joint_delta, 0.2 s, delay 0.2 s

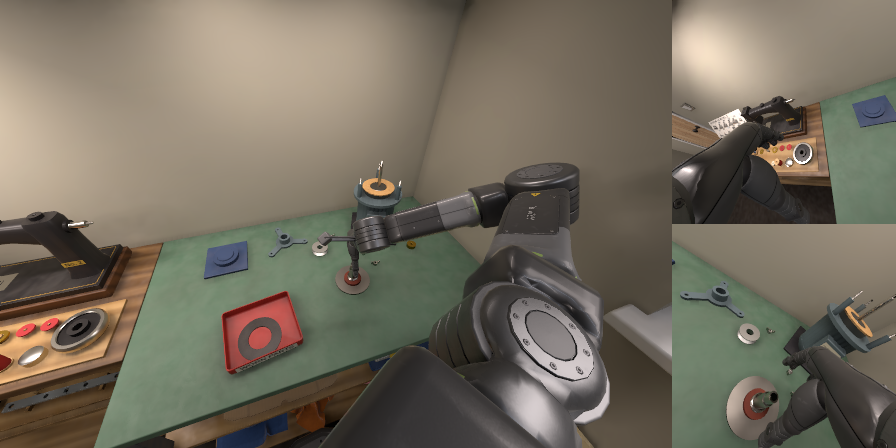R joints 101 86 -129 127 -147 69 -80, 357 -429 108, 1 0 -100, 75 -66 0, 96, tips 15 -12 123, 23 103 125, 6 105 125, -10 40 67, -21 39 62. L joints 111 37 -85 95 -104 86 -123, 530 146 419, 0 0 -100, -100 0 0, 96, tips 15 12 123, 21 -106 124, 4 -106 125, -13 -107 122, -28 -104 102. Torso joints 349. Base. Head -44 40. Camera 57 -60 650, 54 -53 -65, -69 -72 1

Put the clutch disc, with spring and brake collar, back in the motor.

R468483487483467477537474t500515501i501485500m500479500r500501499l500500497 B500500500
